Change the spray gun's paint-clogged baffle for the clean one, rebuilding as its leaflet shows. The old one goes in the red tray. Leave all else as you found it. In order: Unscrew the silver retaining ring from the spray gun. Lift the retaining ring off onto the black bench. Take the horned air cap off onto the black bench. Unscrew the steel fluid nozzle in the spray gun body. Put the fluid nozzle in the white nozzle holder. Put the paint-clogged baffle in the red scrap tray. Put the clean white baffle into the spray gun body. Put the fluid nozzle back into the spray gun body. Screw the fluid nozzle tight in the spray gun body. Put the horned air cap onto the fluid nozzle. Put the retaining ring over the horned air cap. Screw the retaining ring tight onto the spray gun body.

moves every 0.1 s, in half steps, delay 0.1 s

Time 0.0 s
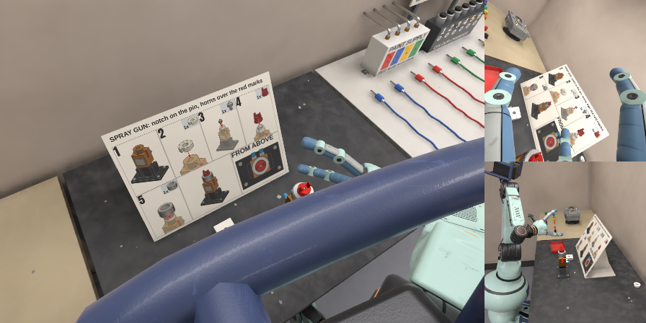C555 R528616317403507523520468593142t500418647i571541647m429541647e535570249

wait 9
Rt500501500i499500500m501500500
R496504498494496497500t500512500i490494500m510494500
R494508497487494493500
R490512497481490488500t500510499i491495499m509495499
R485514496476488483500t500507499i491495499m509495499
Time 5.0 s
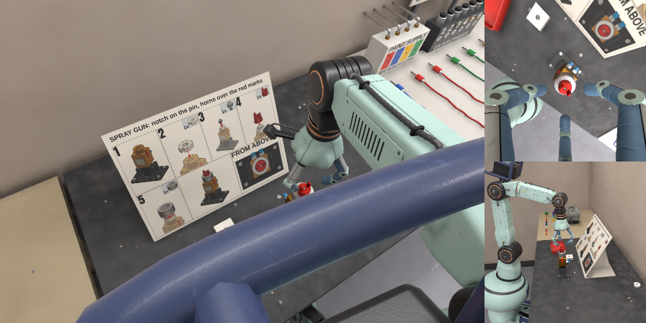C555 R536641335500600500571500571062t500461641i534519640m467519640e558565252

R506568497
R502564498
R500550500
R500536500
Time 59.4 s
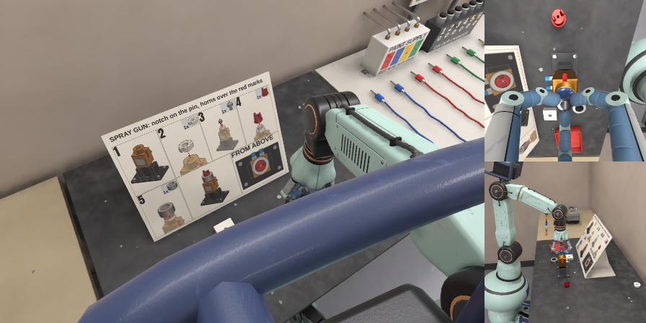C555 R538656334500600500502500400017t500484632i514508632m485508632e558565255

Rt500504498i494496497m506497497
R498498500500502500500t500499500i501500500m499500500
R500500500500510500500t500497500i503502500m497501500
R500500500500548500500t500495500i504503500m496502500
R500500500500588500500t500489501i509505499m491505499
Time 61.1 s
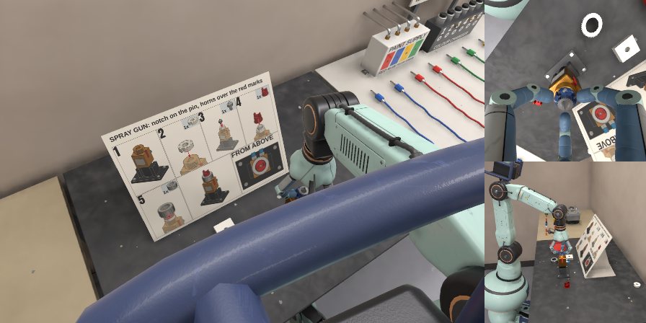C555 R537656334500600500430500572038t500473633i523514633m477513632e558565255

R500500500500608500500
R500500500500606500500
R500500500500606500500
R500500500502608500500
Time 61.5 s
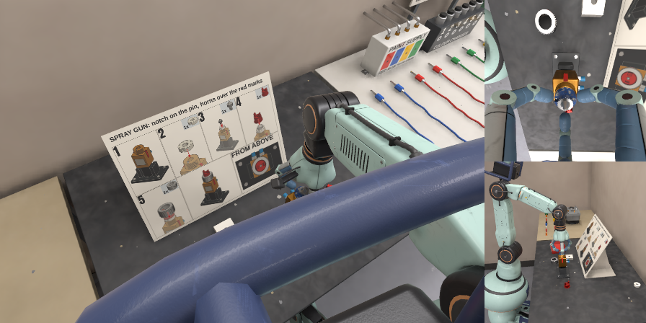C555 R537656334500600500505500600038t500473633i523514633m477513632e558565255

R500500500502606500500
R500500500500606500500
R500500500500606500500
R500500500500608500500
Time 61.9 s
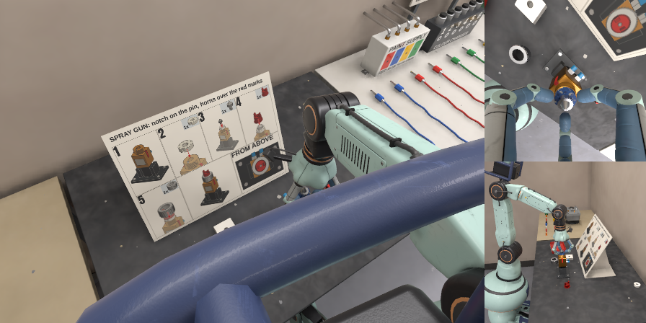C555 R537656334500600500576500565038t500473633i523514633m477513632e558565255

R500500500500608500500
R500500500500606500500
R500500500500606500500
R500500500500598500500
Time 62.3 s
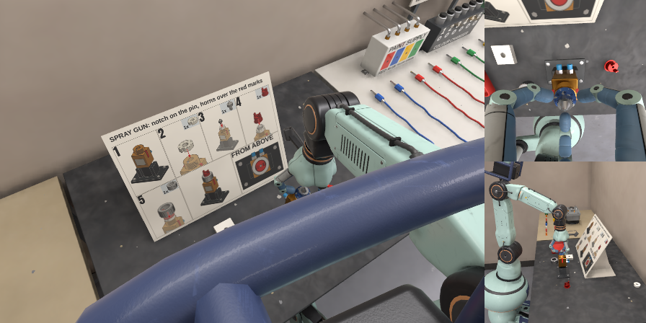C555 R537656334500600500600500499038t500473633i523514633m477513632e558565255

R500500500500562500500
hold
hold
R500500500500500500500
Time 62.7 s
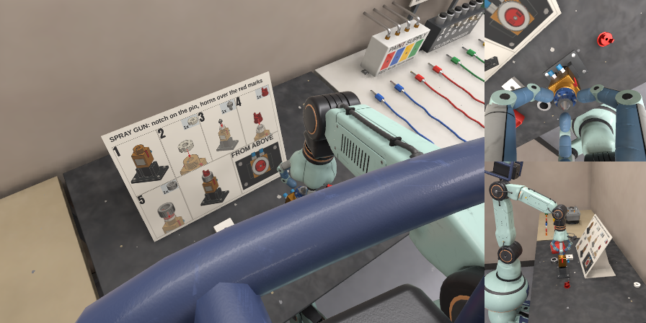C555 R537656334500600500583500444038t500473633i523514633m477513632e558565255

hold
Rt500506500i496497500m504498500
hold
Ri496497500m504498500
Rt500503500i496498500m504498500
Ri496498500m504498500
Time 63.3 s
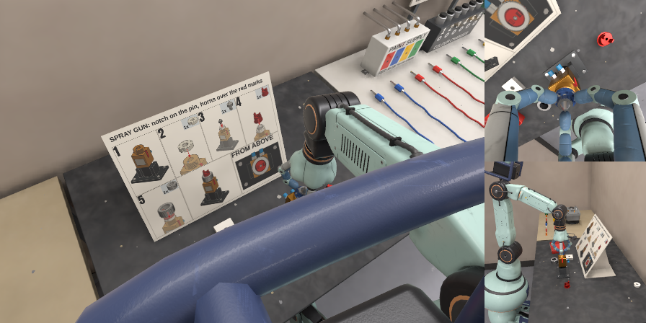C555 R537656334500600500583500444029t500478633i520511633m480511632e558565255

Rt500503500i496498500m504498500
Rt500504500i496498500m504498500
Rt500504500i496498500m504497500
Rt500499500i499500500m500499500
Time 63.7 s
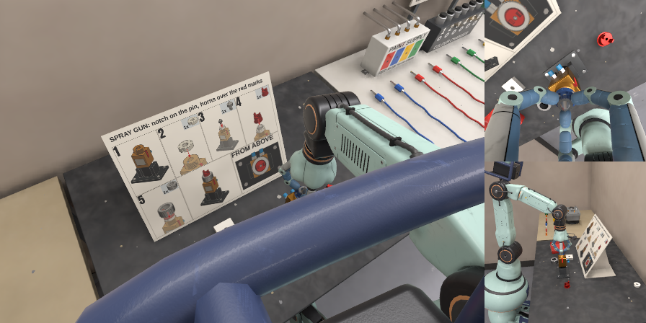C555 R537656334500600500583500444021t500482633i516509633m484509633e558565255

R500502500t500505496i492495494m508495494
Rt500511492i484491487m516491487
Rt500516489i479488482m521488482
R500498500500492500500t500514490i480489483
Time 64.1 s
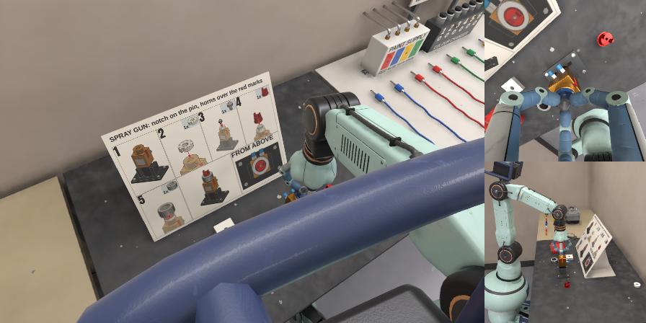C555 R538656334500600500583500444017t500483632i514508632m485508632e558565255

R500498500500454500500
R498498498500416500500
R498498498500398500500m521490484
R500498498500392500500
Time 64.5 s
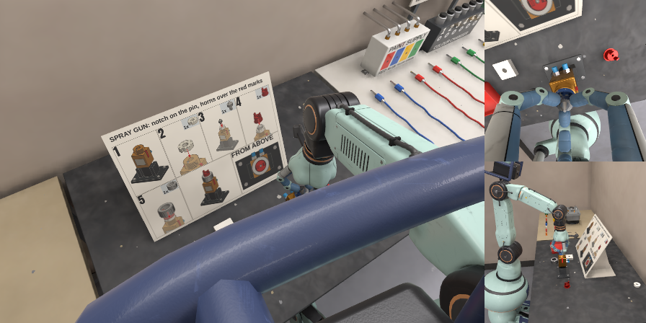C555 R538656334500600500599500485017t500483632i513509632m485508632e558565255

R500498498500392500500
R500498498500394500500
R500498498500394500500
R500498498500392500500
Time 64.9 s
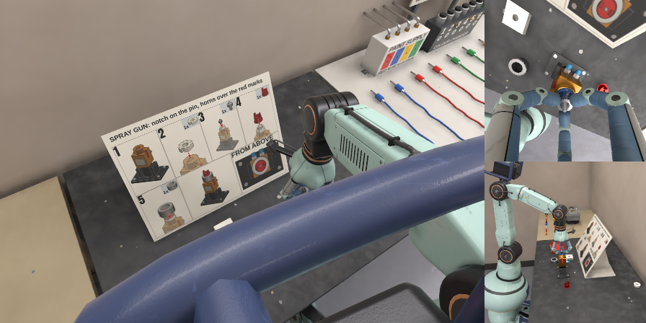C555 R537656334500600500579500562017t500483632i513509632m485508632e558565255

R500498498500394500500
R502498498500394500500
R502498500500390500500i482487483m521491483
R502498500500392500500
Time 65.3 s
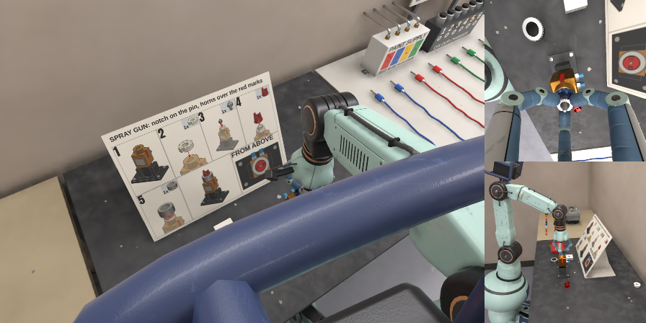C555 R537656334500600500519500598017t500483632i513509632m485508632e558565255

R502498500498392500500
R502498500498394500500
R502498500500394500500
R502498500500392502500
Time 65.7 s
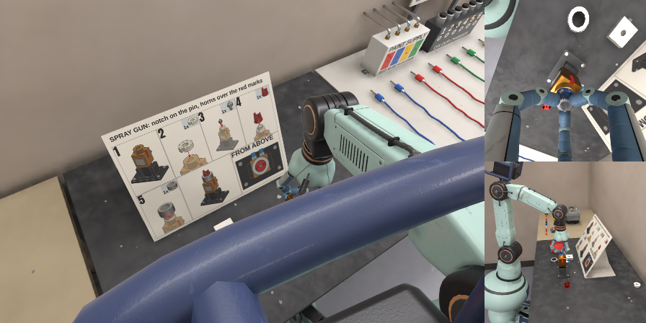C555 R537656334500600500441500581017t500483632i513508632m485508632e558565255

R500498500500394500500
R500498500500392500500
R500498500500392500500
R500498502500394500500
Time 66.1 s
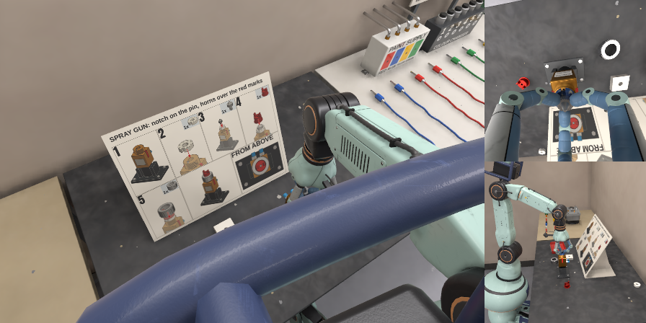C555 R537656334500600500400500502017t500483632i513508632m485508632e558565255

R500498502500392500500
R500498502500392500500
R500498500500394500500
R500498500500394500500
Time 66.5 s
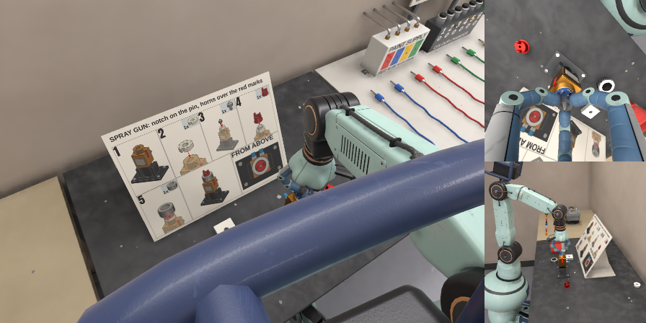C555 R537656334500600500423500436017t500483632i513508632m485508632e558565255

R500498500500392500500
R500498500500400500500
R498498500500438500500t500514491i482486483m522492483
R498498500500480500500
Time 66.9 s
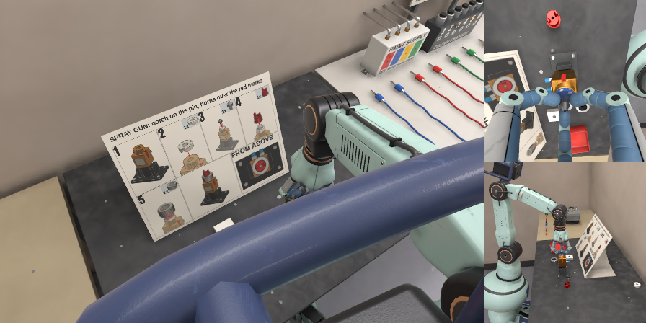C555 R538656334500600500498500400017t500483632i513508632m485508632e558565255

hold
R500498500500500500500
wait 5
R500496500
hold
hold
Rt500507495i490492492m512496492
Rt500499500i499500500m501500500
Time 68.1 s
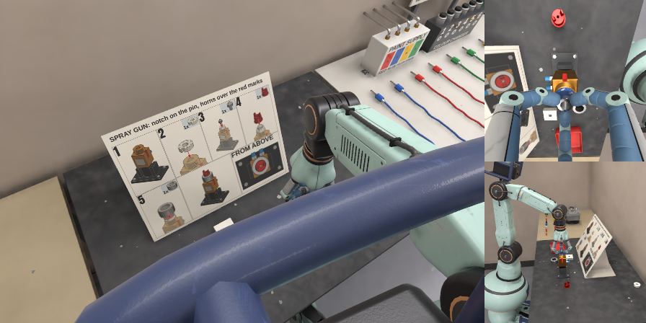C555 R538656334500600500502500400017t500483632i514508632m485508632e558565255

R500496500500502500500t500498500i502501500m498501500
R500498500500510500500t500496500i503502500m496502500
R500500500500546500500t500490501i509505499m492505499
R500500500500586500500t500492500
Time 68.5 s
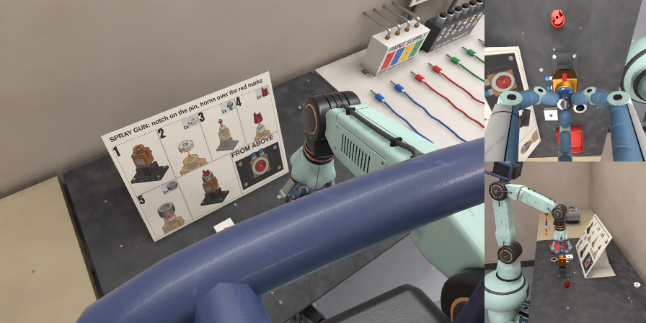C555 R537656334500600500498500400022t500481632i516509633m483509632e558565255

R500500500500602500500i506503500m495503500
R500500500500606500500t500499500m498501501
R500500500500608500500
R500500500500606500500
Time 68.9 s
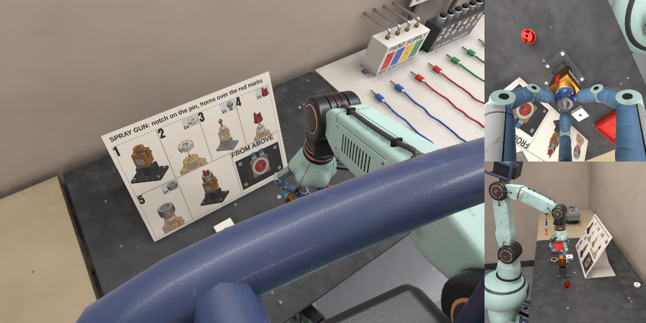C555 R537656334500600500432500426038t500473632i523513632m477513632e558565255

R500500500500606500500
R500500500498606500500
R500500500498606500500
R500502500500608500500
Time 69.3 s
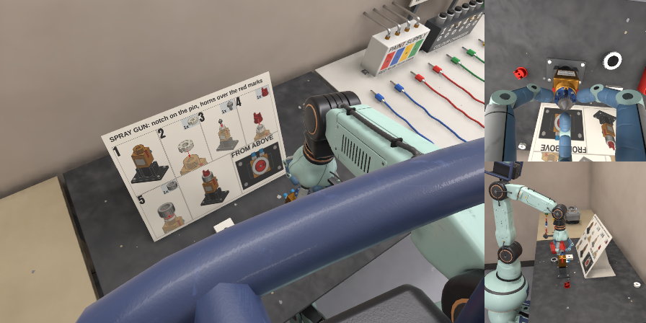C555 R538656334500600500400500498039t500473633i524513632m476513633e558565255

R498500500500608500500
R500500500500608500500
R500500500500606500500
R500500500500606500500
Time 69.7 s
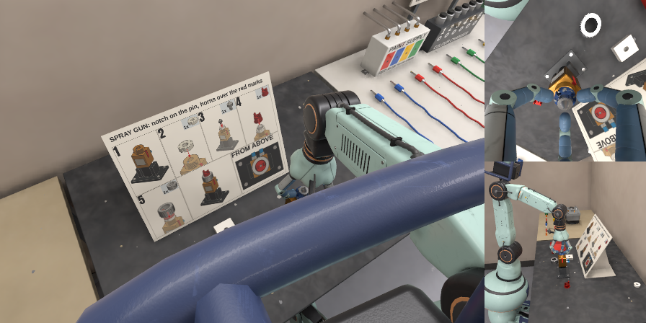C555 R537656334500600500431500572039t500473633i524513632m476513633e558565255

R500500500500606500500
R500500500500608500500
R500500500500606500500
R500500500500606500500
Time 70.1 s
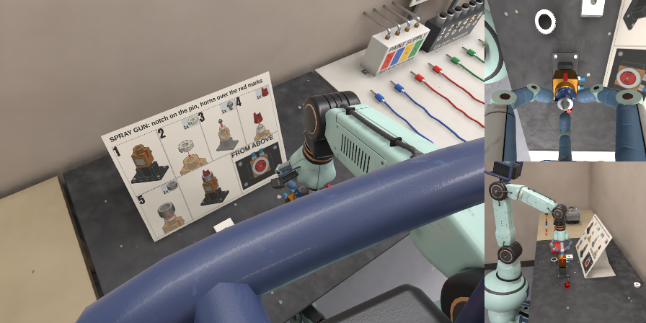C555 R537656334500600500505500600039t500473633i524513632m476513633e558565255

R500500500500608500500
R500500500500608500500
R500500500500606500500
R500500500500608500500
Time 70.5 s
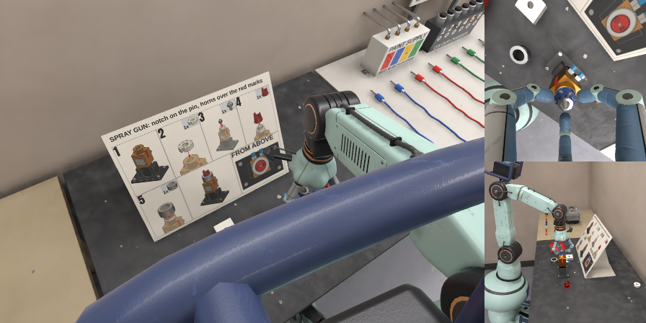C555 R537656334500600500569500572039t500473633i524513632m476513633e558565255

R500500500500604500500
R500500500500606500500
R500500500500608498500
R500500500500600498500
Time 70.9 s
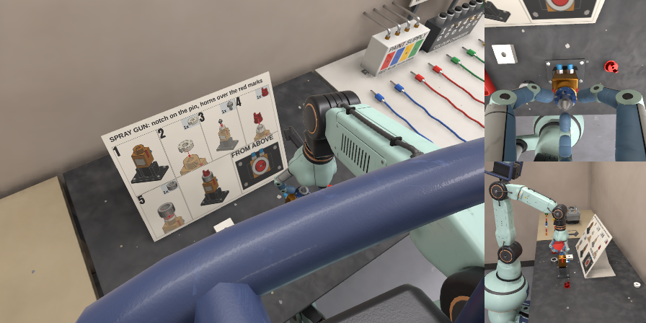C555 R537656334500600500599500489039t500473633i524513632m476513633e558565255

R500500500500560500500
hold
hold
R500500500500500500500
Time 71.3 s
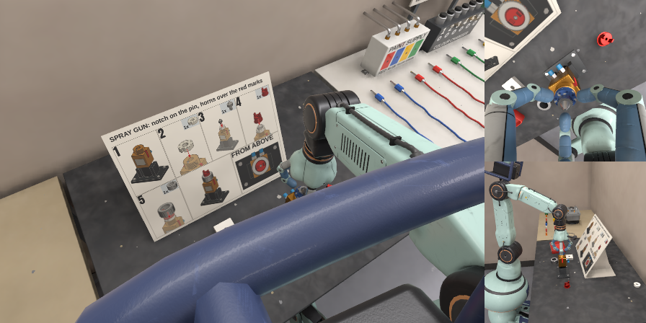C555 R537656334500600500583500444039t500473633i524513632m476513633e558565255

hold
Rt500506500i496498501m505498500
hold
Rt500505500i496498500m505497500
Rt500503500i495497500m504497500
R500502500t500502500i495497500m504497500
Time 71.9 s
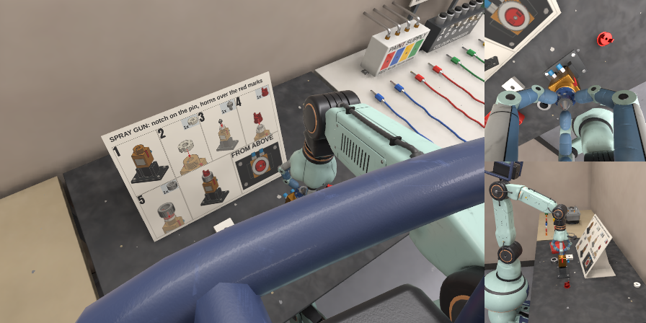C555 R537656334500600500583500444029t500478633i520512633m481511633e558565255

Rt500503500i495497500m505497500
Rt500504500i495497500m505497500
Rt500504500i499500500m500500499
Rt500502498i495498497m505498497
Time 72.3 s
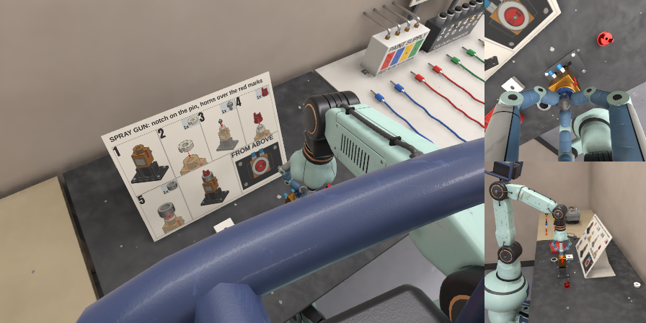C555 R537656334500600500583500444020t500482633i515509633m485509633e558565255

Rt500508494i487493490m513493490
Rt500513490i480488483m520488484
Rt500514490i479488482m521488482
R500498500500492500500
